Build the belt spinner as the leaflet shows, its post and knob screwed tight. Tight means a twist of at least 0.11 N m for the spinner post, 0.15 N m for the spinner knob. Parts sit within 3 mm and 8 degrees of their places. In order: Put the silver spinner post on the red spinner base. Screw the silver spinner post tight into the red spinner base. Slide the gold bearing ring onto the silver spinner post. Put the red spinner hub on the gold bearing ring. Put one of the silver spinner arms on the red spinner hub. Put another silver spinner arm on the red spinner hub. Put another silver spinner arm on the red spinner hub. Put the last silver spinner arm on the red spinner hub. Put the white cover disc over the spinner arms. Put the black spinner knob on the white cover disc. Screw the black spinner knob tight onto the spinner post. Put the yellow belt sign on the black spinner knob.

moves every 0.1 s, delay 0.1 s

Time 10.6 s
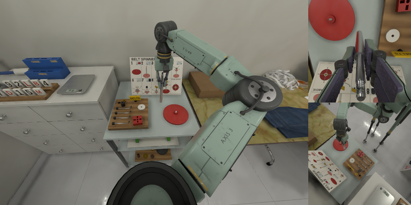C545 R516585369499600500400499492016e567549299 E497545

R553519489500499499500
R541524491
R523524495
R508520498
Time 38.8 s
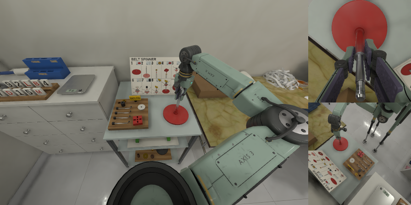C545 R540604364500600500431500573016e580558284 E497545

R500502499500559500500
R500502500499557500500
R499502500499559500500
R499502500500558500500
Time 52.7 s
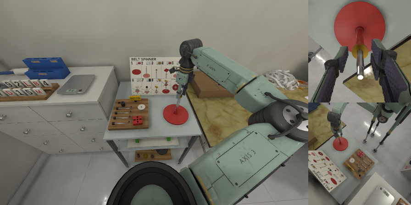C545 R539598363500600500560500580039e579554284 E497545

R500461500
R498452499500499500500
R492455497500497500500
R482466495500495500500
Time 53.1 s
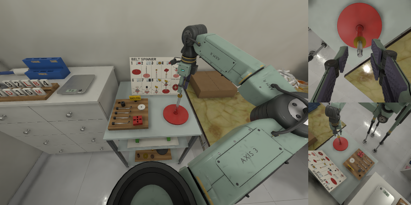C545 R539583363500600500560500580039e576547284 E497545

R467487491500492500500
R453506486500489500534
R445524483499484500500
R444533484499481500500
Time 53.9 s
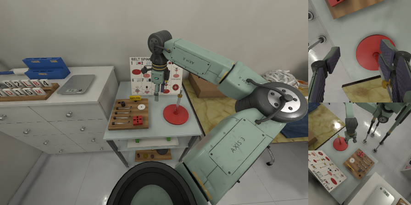C545 R504591353501600500524499597071e571549294 E497545

R452549486500480501500
R455550486499482500500
R460549487499486500500
R468544490500490501500
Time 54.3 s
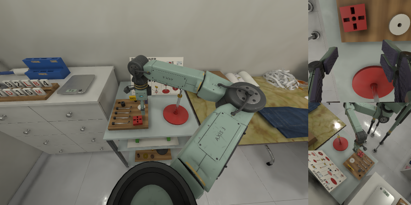C545 R484612347501600500495500600073e564557307 E497545

R481536494
R492527497500498501500
R499513500
hold
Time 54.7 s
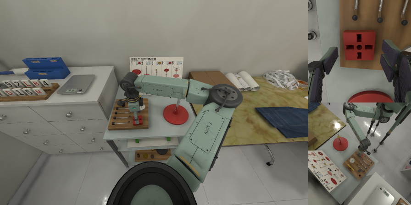C546 R475627344500600500485500599073e560564313 E497545

R500500500
hold
R500501500
R501506500
R501512500
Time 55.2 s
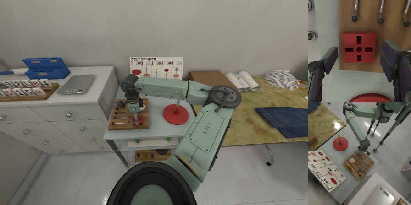C545 R475628344500600500485500599073e560565313 E497545

R501514500
R500513500
R500508500
hold
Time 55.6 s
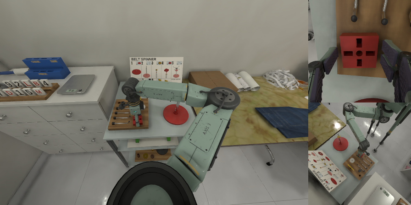C545 R475633344500600500485500599073e560567313 E497545

hold
R500500500501500500460
R500500500501500500460
R500500500500500500460
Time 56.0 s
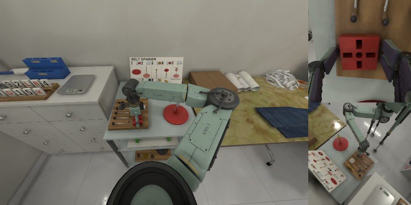C545 R475634344500600500485500599073e560567313 E497545

R500500500499500500460
R500500500500500500460
R500500500500500500490
R500500500500500500490
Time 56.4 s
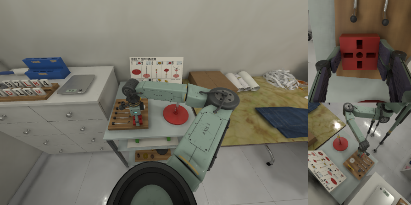C545 R475634344500600500485500599058e560567313 E497545

R500500500500500500490
hold
hold
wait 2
R500490500
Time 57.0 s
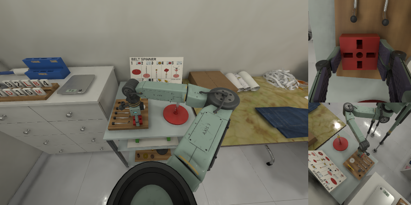C545 R475634344500600500485500599058e560567313 E497545

R503478501
R512464504500501500500
R523454507500503500500
R534450510500505500500
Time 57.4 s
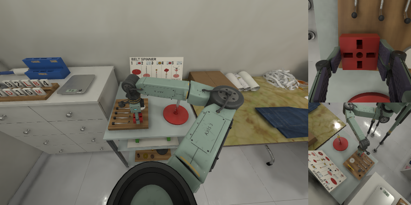C545 R477626344500600500486500599058e561563311 E497545

R542449513500506500500
R547451514499507500500
R549453515499507499500
R550455516500507499500
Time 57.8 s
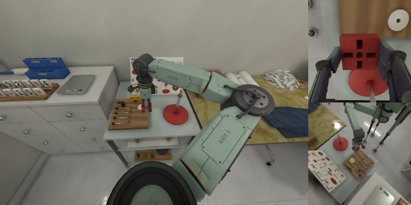C545 R493605349499600500494500600058e569555300 E497545

R551456516500508499500
R553458516500508499500
R553461516500507499500
R554464517500506499500
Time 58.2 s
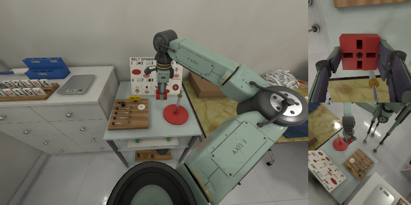C545 R514587355500600500504500600058e573549291 E497545

R552469516500505500500
R544479513500503499500
R533491510500502499500
R519505506
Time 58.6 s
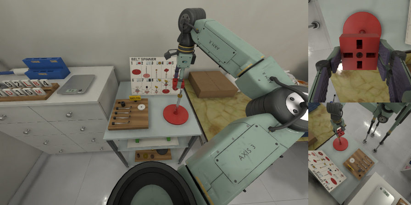C545 R535574362499600500511500599058e574545287 E497545

R508513503e503503497
R502511501e502500496
hold
R499500500
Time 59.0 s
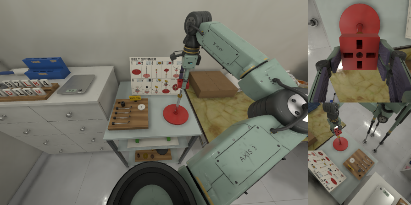C546 R540577363500600500512500599058e575546286 E497545

hold
R500501500
R500506500
R500511500
R499515500
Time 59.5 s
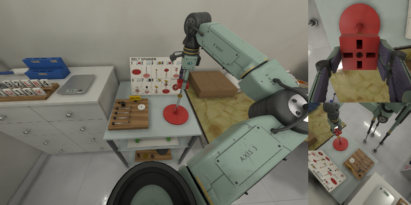C545 R540578363500600500512500599058e575546286 E497545

R500515500
R500513500
R500509500
R500505500
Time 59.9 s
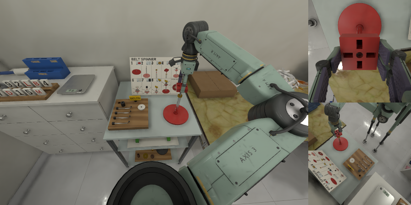C545 R540584363500600500512500599058e576549285 E497545

hold
hold
hold
R500506500
R500513500
